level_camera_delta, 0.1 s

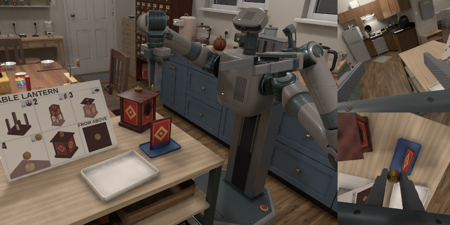R -43 358 1029, 0 100 1, 68 1 -73, 27. L 197 179 692, -90 7 -42, -40 19 90, 128. Base. Camera 626, 2 42 91, 100 -4 0

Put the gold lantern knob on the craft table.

R526524446499526500492 L500500500500500500500 B500500500
